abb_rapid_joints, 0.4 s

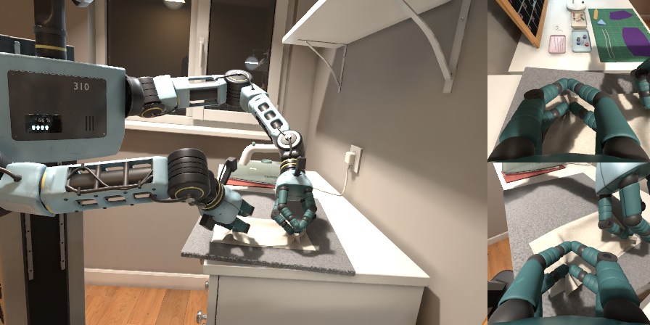R joints 58 -8 -56 58 86 -67 32, 470 224 915, -19 78 -60, 97 24 0, 0, tips 19 -1 131, 19 8 132, -19 7 125, -19 -7 125. L joints -57 115 31 94 -24 25 -159, 575 297 915, 52 -55 -65, -72 -69 0, 0, tips 19 3 131, 19 -6 133, -19 -7 125, -19 8 126. Torso joints 660. Camera 898 -252 1182, -65 73 -21, 73 68 9
T_ROB_R: MoveAbsJ [57.9,-8.0,-56.4,57.6,85.8,-67.4,32.1], vmax, fine, tool0;
T_ROB_R: g_MoveTo 0.0;
T_ROB_R: Set_thumb [18.6,-0.9,130.8];
T_ROB_R: Set_index [18.6,8.4,132.0];
T_ROB_R: Set_middle [-18.6,6.9,125.0];
T_ROB_R: Set_ring [-18.6,-7.2,125.4];
T_ROB_L: MoveAbsJ [-56.6,114.9,31.4,94.5,-24.3,25.4,-158.9], vmax, fine, tool0;
T_ROB_L: g_MoveTo 0.0;
T_ROB_L: Set_thumb [18.6,3.0,131.3];
T_ROB_L: Set_index [18.6,-6.1,133.2];
T_ROB_L: Set_middle [-18.6,-6.5,124.9];
T_ROB_L: Set_ring [-18.6,8.2,125.6];
Set_torso [659.7];

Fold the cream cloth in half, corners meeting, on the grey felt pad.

T_ROB_R: MoveAbsJ [56.9,-9.0,-56.0,53.8,86.2,-66.4,28.0], vmax, fine, tool0;
T_ROB_R: Set_thumb [18.6,21.8,116.5];
T_ROB_R: Set_index [18.6,-28.3,106.6];
T_ROB_R: Set_middle [-18.6,-6.0,118.0];
T_ROB_R: Set_ring [-18.6,7.5,117.9];
T_ROB_L: MoveAbsJ [-60.8,114.7,33.5,94.4,-23.1,23.5,-161.3], vmax, fine, tool0;
T_ROB_L: Set_thumb [18.6,-21.2,116.0];
T_ROB_L: Set_index [18.6,32.0,105.4];
T_ROB_L: Set_middle [-18.6,5.5,118.7];
T_ROB_L: Set_ring [-18.6,-5.6,118.1];
